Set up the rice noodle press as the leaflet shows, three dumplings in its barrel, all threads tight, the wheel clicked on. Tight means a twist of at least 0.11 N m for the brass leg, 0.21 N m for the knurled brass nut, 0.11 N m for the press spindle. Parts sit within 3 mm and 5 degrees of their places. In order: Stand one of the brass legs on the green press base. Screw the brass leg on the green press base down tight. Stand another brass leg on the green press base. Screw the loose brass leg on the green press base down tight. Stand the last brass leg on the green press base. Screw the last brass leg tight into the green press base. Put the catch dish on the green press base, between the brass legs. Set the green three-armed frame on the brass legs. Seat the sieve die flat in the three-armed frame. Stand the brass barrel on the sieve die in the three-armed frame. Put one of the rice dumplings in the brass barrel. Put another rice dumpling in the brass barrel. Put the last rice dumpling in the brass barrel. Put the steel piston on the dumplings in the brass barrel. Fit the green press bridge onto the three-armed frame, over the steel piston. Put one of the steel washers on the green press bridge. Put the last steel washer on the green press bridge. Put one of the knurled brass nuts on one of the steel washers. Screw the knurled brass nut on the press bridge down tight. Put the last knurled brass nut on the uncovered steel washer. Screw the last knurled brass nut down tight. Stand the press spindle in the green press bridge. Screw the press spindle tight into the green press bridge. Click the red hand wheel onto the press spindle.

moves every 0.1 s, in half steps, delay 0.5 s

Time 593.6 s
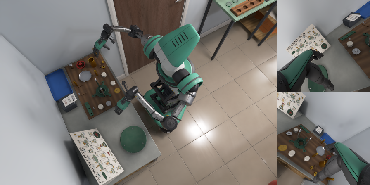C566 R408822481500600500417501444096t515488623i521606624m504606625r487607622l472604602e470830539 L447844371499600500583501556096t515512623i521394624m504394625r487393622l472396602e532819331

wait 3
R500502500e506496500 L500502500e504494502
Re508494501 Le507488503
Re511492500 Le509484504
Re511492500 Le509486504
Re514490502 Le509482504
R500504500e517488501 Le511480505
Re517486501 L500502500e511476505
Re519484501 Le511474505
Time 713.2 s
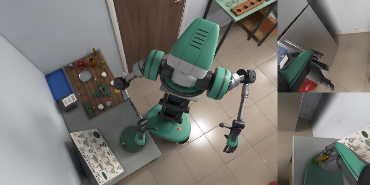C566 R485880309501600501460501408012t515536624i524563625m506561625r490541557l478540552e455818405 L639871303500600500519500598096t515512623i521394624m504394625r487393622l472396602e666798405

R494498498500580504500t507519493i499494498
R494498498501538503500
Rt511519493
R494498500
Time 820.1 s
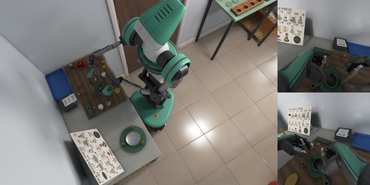C566 R387871438548574453431500428029t515525625i521569625m504569625r488570621l473571609e452828517 L397872418442574532548500587029t515475624i521431625m504431625r488431622l472429609e514830389

Rt500506500i500495500m500494500r500495500l500495500 Lt500496500i500505500m500503500r500505500l500506500
Rt500506500i500495500m500499500r500495500l500495500 Lt500496500i500505500m500500499r500505500l500506500
Rt500506499i500495500m500500499r500495500l500495500 Lt500496500i500505500r500505500l500506500
Rt500501499i500494500r500495500l500495500 Lt500496500i500505500r500505500l500506500
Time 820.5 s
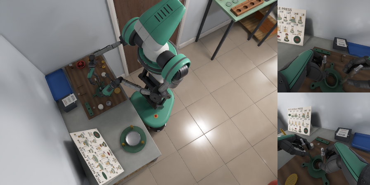C566 R386871438548574453431500428016t515532625i521563625m504563626r488564621l472565609e452828517 L397872418442574532548500587018t515470624i521436625m504437625r488437622l472435609e514830389

Ri500494500r500495500l500495500 Lt500496500i500505500r500505500l500505500
Rt501511496i500495498m500496498r500496500 Lt500496500i500505500r500505500
Rt503532486i499486493m500491496 Lt500495500i500505500m500500501
Rt507547471i498477486m501486493 Lt500491497i500506498m500502500r500501499l501499500
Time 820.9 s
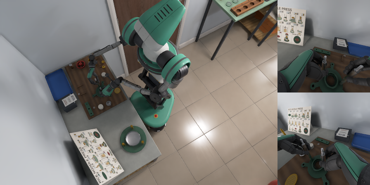C566 R386871438548574453431500428007t515537625i521557626m504561626r488558622l472559609e452828517 L397872418442575532548500587010t515465624i521442625m504438625r488443622l472442609e514830389

Rt507549466i498477486m501485493r501492496 Lt503471486i499516492m500507497r500499499
Ri498478487m501484493r501489495 Lt506457472i497526485m501512494
Rt507546468 Lt507456469i497525485m501513493r501505498
Lt507456468i496524486m501514493r501507497
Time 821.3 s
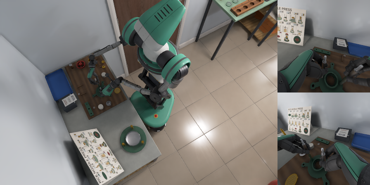C566 R387871438548574454431500428001t516540624i521551625m504560625r488554622l472554609e452828517 L397872418442575532548500587006t515462625i521446626m504438625r487447622l472447609e514830389

Rm501484492r503488495 L500498496i497525486m500515493
Li497525486r502508497l500501500
Ri498479488r503488494
Rt506545468 Lt506456469
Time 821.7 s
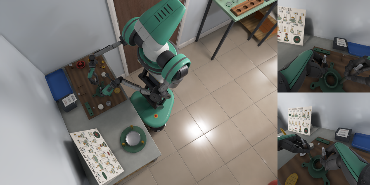C566 R387871438548574453431499428000t516543623i521550624m503560625r486555622l472554609e453828517 L397872419442575532549500587000t516458623i522449624m505439625r487447621l473446609e514830390

R497498501 L500496496
R498492499 L500490494
R499484497r503487494 L501482492e500496478
R501476492m502483492 L504472486e497492464
R505468487501502498500 L508464482e504494465
R510462480t506544469i498477487 L511458474e511496468
